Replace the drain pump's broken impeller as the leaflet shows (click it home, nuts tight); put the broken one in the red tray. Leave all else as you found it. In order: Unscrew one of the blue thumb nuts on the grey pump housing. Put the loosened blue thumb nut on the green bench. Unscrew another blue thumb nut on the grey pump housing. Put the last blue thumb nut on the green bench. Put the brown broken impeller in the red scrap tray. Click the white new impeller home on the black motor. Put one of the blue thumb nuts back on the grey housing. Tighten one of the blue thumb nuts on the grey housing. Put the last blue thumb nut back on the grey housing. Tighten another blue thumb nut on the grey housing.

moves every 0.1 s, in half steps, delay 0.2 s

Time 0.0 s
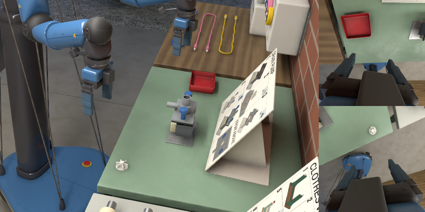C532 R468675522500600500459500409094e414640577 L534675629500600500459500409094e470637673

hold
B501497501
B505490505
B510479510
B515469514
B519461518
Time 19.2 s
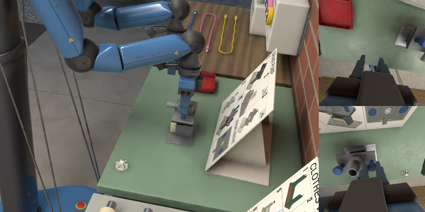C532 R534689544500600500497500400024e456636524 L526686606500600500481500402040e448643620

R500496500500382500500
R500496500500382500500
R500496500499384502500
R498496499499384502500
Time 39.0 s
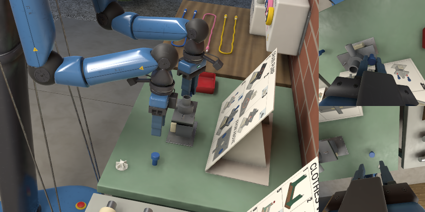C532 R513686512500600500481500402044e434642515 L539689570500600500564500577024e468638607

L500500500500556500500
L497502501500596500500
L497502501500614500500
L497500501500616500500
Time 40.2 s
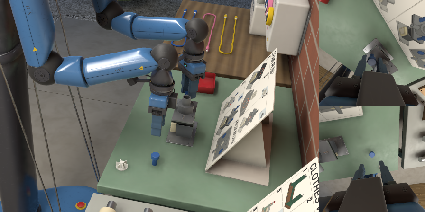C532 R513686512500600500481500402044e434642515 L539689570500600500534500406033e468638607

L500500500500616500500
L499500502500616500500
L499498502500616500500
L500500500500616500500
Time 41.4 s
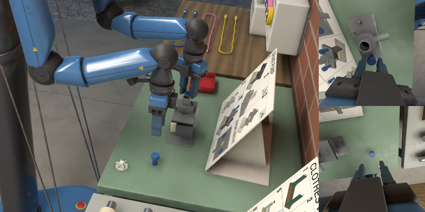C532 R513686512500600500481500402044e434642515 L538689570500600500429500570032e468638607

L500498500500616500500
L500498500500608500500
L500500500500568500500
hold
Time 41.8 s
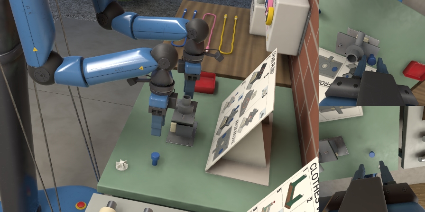C532 R513686512500600500481500402044e434642515 L538689570500600500509500600032e468638607

hold
L500498500
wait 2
L499500502500496500484
L499500502500486500500
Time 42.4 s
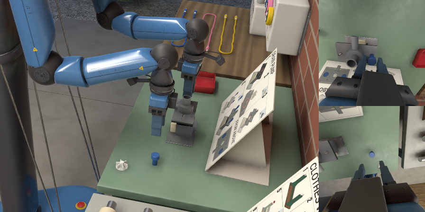C532 R513686512500600500481500402044e434642515 L538689570500600500528500596032e468638607

L500500500500446500500
L500498500500404500500
L500498500500386500500
L500498500501384498500
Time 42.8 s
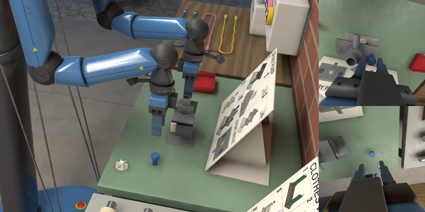C532 R513686512500600500481500402044e434642515 L538689570500600500509500600032e468638607

L499498502501384498500
L499498502500384500500
L499498502500384500500
L499496502500384500500
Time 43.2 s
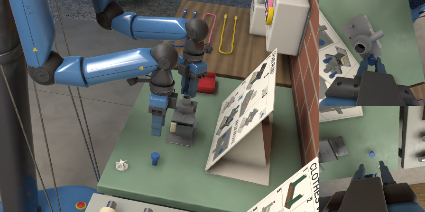C532 R513686512500600500481500402044e434642515 L538689570500600500429500570024e468638607

L499496502500382500500
L499496502500382500500
L499496502500384500500
L499496502500384500500
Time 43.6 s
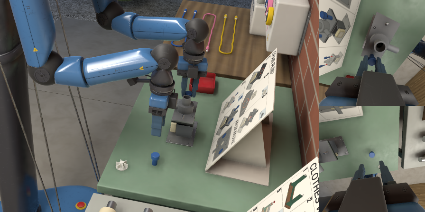C532 R513686512500600500481500402044e434642515 L539689570500600500401500487024e468638607

L499496502500384500500
L499496502500384500500
L499496502500382500500
L499496502500382500500
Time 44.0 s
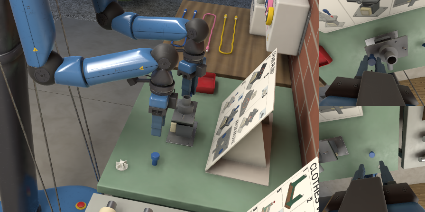C532 R513686512500600500481500402044e434642515 L539689570500600500448500415024e468638607

L497496501500384500500
L497496501500384500500
L497494501500384500500
L497494501500384500500
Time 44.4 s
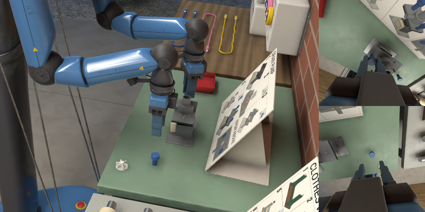C532 R513686512500600500481500402044e434642515 L539689570500600500534500406024e468638607

L497494501500384500500
L497494501500382500500
L500494500500382500500
L500494500500384500500
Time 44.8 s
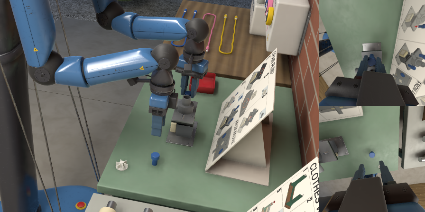C532 R513686512500600500481500402044e434642515 L539689570500600500595500468024e468638607

L500494500500382500500
L500494500500392500500
L500494500500434500500
L500494500500478500500
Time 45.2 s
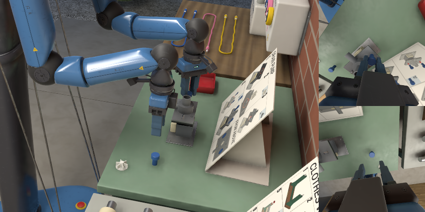C532 R513686512500600500481500402044e434642515 L539689570500600500584500555024e468638607

hold
hold
L500496500500504500510
L500498500500514500509
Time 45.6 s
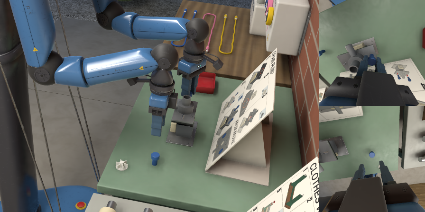C532 R513686512500600500481500402044e434642515 L538689570499600500564500577024e468638607

L500498500498554499500
L500498500498596499500
L499500502500614500500
L497502501500616500500
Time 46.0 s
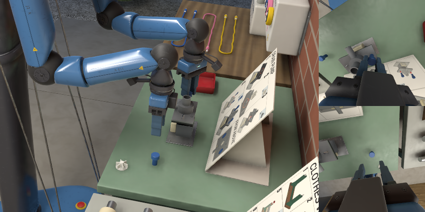C532 R513686512500600500481500402044e434642515 L539689570500600500578500563028e468638607

L497502501500616500500
L500500500500618500500
L500500500500618500500
L500500500500616500500
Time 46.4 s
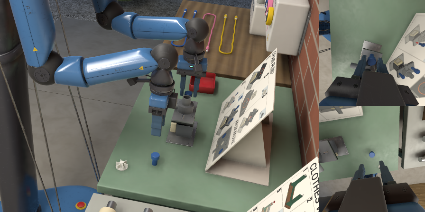C532 R513686512500600500481500402044e434642515 L539689570500600500598500480033e468638607

L497500501500616500500
L499498502500616500500
L500498500500616500500
L500500500500616500500
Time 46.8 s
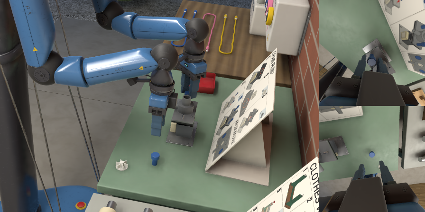C532 R513686512500600500481500402044e434642515 L539689570500600500545500411033e468638607

L498500499500618500500
L500500500500616500500
L500500500500616500500
L500500500500616500500
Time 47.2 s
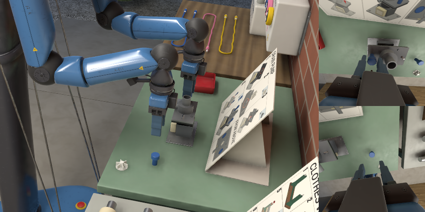C532 R513686512500600500481500402044e434642515 L538689570500600500458500409033e468638607

L500498500500616500500
L500498500501618498500
L500498500501616498500
L497500501500616500500
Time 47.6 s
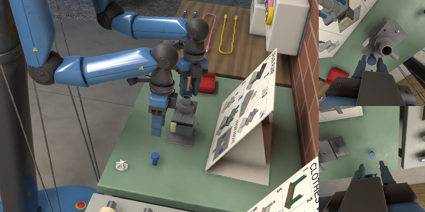C532 R513686512500600500481500402044e434642515 L539689570499600500403499476033e468638607

L500500500500616500500
L500500500500616500500
L500500500500618500500
L500500500500618500500
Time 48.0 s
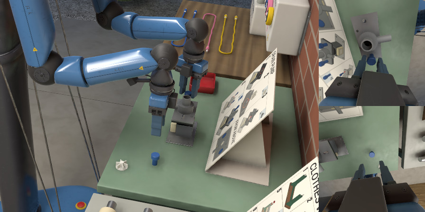C532 R513686512500600500481500402044e434642515 L538689570500600500421500561033e468638607

L500498500500616500500
L500498500500608500500
L500500500500568500500
hold
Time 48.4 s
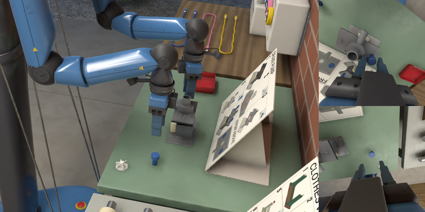C532 R513686512500600500481500402044e434642515 L539689570500600500499500600033e468638607

hold
hold
L499498502500496500483
L499498502500486500500
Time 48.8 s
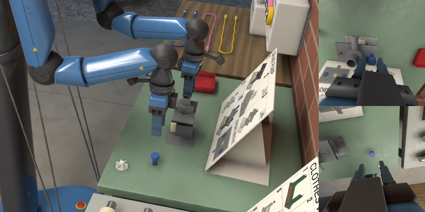C532 R513686512500600500481500402044e434642515 L539689570500600500529500596033e468638607

L498500499500444500500
L498500499500404500500
L500500500500386500500
L499500502500384500500
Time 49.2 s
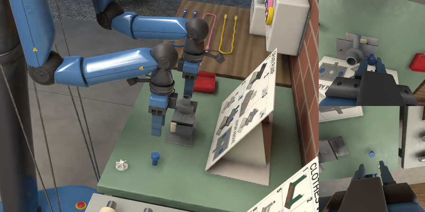C532 R513686512500600500481500402044e434642515 L538689570500600500509500600025e468638607

L499498502500384500500
L499498502500384500500
L499498502500382500500
L499498502500382500500
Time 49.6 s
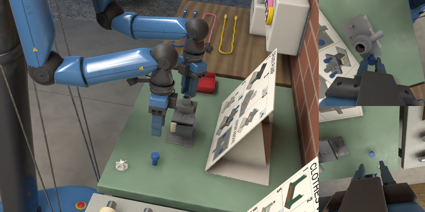C532 R513686512500600500481500402044e434642515 L538689570500600500429500570024e468638607

L499498502500384500500
L499498502500384500500
L499498502500384500500
L499498502500382500500
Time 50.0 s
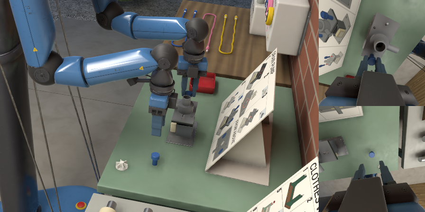C532 R513686512500600500481500402044e434642515 L539689570500600500400500499024e468638607

L499498502500382500500
L499498502500384500500
L499498502500384500500
L499496502499384502500
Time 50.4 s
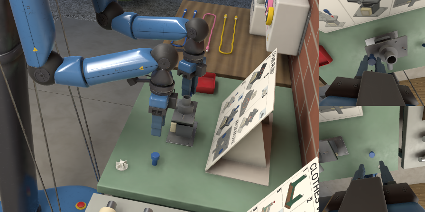C532 R513686512500600500481500402044e434642515 L539689570500600500448500415024e468638607

L497496501499384502500
L497496501500384500500
L497496501500382500500
L497496501500382500500
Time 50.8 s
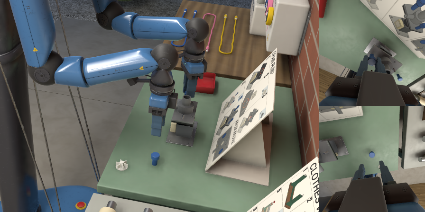C532 R513686512500600500481500402044e434642515 L539689570500600500534500406024e468638607

L497496501500384500500
L497496501500384500500
L499496502500382500500
L500496500500382500500
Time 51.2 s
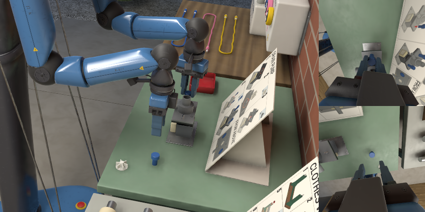C532 R513686512500600500481500402044e434642515 L539689570500600500595500468024e468638607

L500496500500384500500
L500496500500392500500
L500496500500434500500
L500496500500478500500
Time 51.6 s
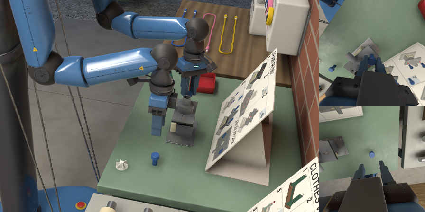C532 R513686512500600500481500402044e434642515 L539689570500600500584500555024e468638607

hold
hold
L500498500500504500510
L500500500500516500509
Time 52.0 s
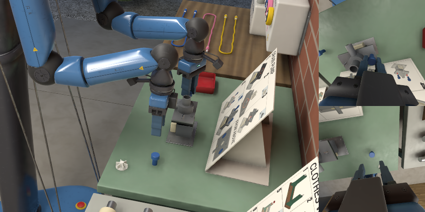C532 R513686512500600500481500402044e434642515 L538689570500600500564500577024e468638607

L500500500500554500500
L500500500500596500500
L499500502500614500500
L499500502500616500500
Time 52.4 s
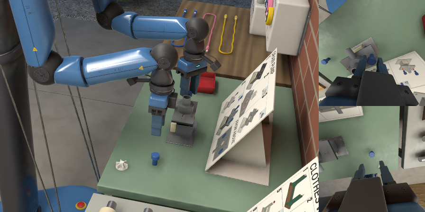C532 R513686512500600500481500402044e434642515 L539688570500600500584500555033e468638607

L498500499500616500500
L498500499500616500500
L500500500500616500500
L499500502500616500500
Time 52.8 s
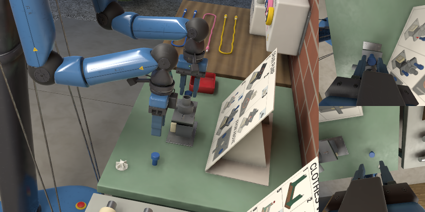C532 R513686512500600500481500402044e434642515 L539689570500600500595500469033e468638607

L500500500500618500500
L500500500500618500500
L500498500500616500500
L500498500500616500500
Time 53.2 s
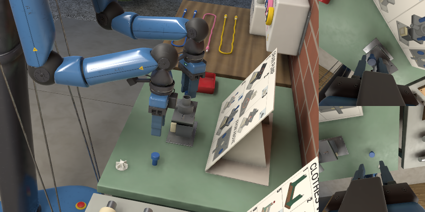C532 R513686512500600500481500402044e434642515 L539689570500600500534500406033e468638607

L500500500500616500500
L500500500500616500500
L499500502500618500500
L499500502500616500500
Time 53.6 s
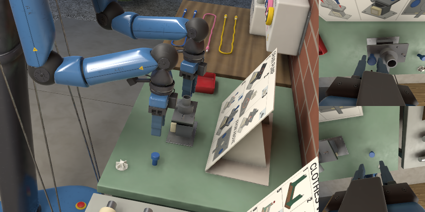C532 R513686512500600500481500402044e434642515 L539689570500600500448500415033e468638607

L498500499500616500500
L498498499500616500500
L500498500500616500500
L500500500500616500500
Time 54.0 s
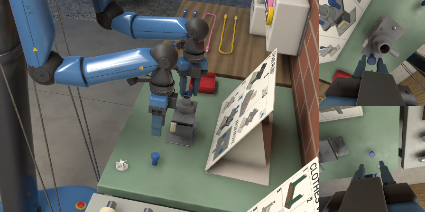C532 R513686512500600500481500402044e434642515 L538689570500600500403500477033e468638607

L500500500500616500500
L500500500500616500500
L500498500500618500500
L500498500498618499500
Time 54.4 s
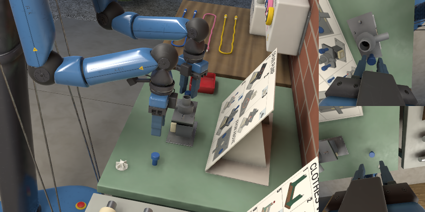C532 R513686512500600500481500402044e434642515 L538689570499600500428500570033e468638607

L500500500498616499500
L500500500500608500500
L500500500500566500500
L500500500500522500500
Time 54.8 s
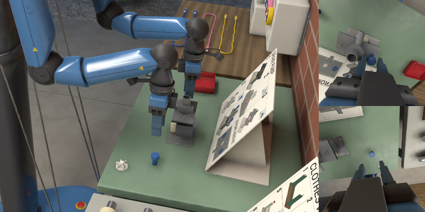C532 R513686512500600500481500402044e434642515 L539689570500600500509500600033e468638607

hold
hold
L500498500500496500483
L500498500500486500500
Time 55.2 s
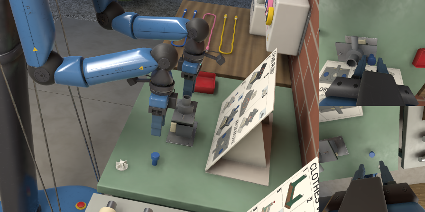C532 R513686512500600500481500402044e434642515 L539689570499600500529500596033e469638607

L500498500501444498500
L500500500501404498500
L497500501500388500500
L499500502500384500500
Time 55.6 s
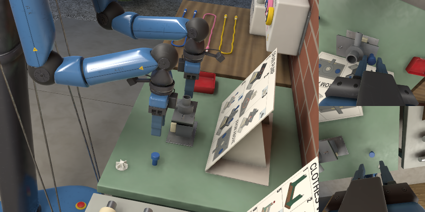C532 R513686512500600500481500402044e434642515 L539688570500600500498500600026e468638607

L499500502500384500500
L499500502500382500500
L499498502500382500500
L499498502500384500500
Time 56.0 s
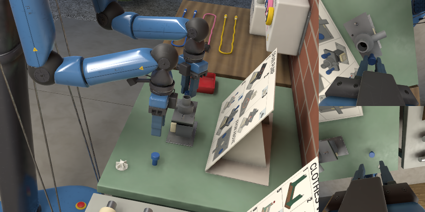C532 R513686512500600500481500402044e434642515 L539688570500600500421500562024e468638607

L499498502500384500500
L500498500500382500500
L500498500500382500500
L499498502500384500500
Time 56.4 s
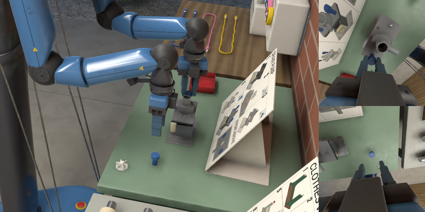C532 R513686512500600500481500402044e434642515 L539688570500600500403500477024e468638607

L499498502500384500500
L499498502500382500500
L499498502500384500500
L499498502500384500500
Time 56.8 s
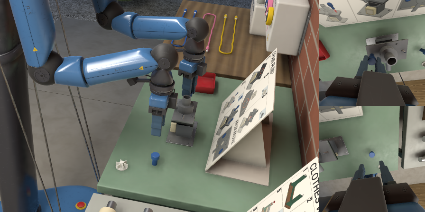C532 R513686512500600500481500402044e434642515 L539688570500600500458500409024e468638607

L499498502500382500500
L499496502500382500500
L499496502500384500500
L499496502500384500500
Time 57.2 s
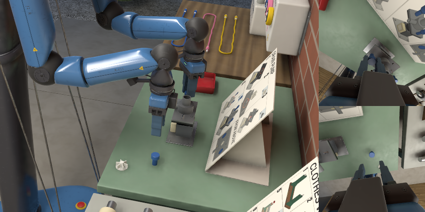C532 R513686512500600500481500402044e434642515 L539688570500600500545500411024e468638607

L499496502500384500500
L499496502500384500500
L499496502500382500500
L499496502500382500500
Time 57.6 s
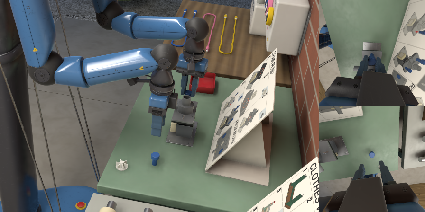C532 R513686512500600500481500402044e434642515 L539688570500600500598500479024e468638607

L499496502500384500500
L499496502500392500500
L499496502500432500500
hold
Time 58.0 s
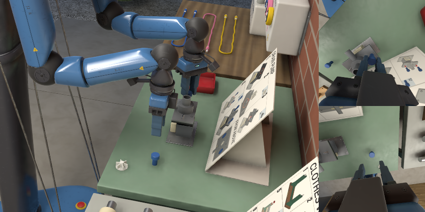C532 R513686512500600500481500402044e434642515 L539688570500600500578500563024e468638607

hold
hold
L499498502500504500510
L499500502500516500509
L499500502502556501500
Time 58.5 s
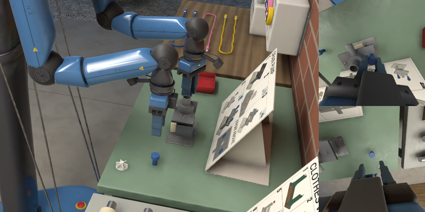C532 R513686512500600500481500402044e434642515 L539688570500600500564500577024e468638607

L499500502502596501500
L500500500500614500500
L500500500500616500500
L498500499500618500500
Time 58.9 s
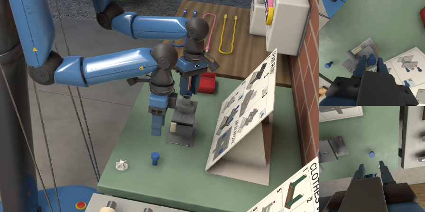C532 R513686512500600500481500402044e434642515 L538688570500600500589500545033e468638607

L498500499500618500500
L500500500500616500500
L500498500500616500500
L500498500499616502500
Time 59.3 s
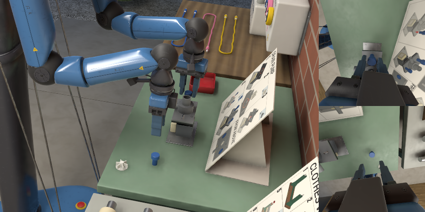C532 R513686512500600500481500402044e434642515 L538688570500600500591500458033e468638607

L500500500499616502500
L500500500500616500500
L500500500500618500500
L500500500500618500500
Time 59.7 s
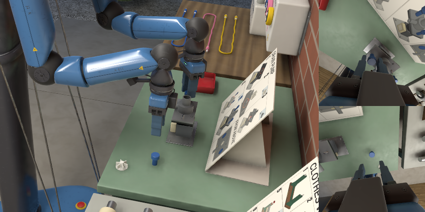C532 R513686512500600500481500402044e434642515 L539688570500600500524500403033e468638607

L500498500500616500500
L499498502500616500500
L500500500500616500500
L500500500500616500500
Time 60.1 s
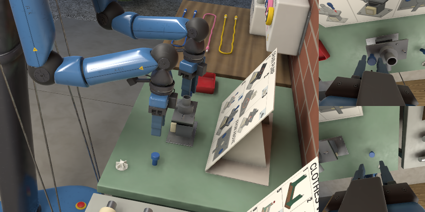C532 R513686512500600500481500402044e434642515 L539688570500600500439500421033e468638607

L500498500500616500500
L500498500500616500500
L498500499500616500500
L498500499500618500500
